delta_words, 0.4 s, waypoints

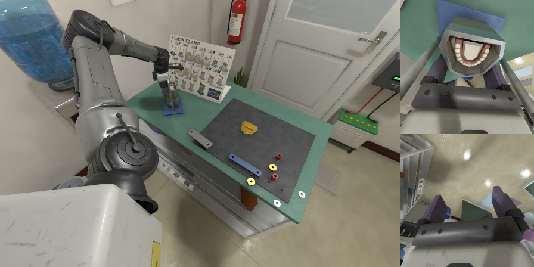R 357 376 -369, 0 100 0, 12 0 -99, 94. L -190 542 725, 0 100 0, 23 0 -97, 75. Base. Head 83 53. Camera 675, 0 80 61, 100 0 0

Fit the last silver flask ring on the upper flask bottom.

R right 0 L down 1 tipaway 0 open 15 B500500500 E500500
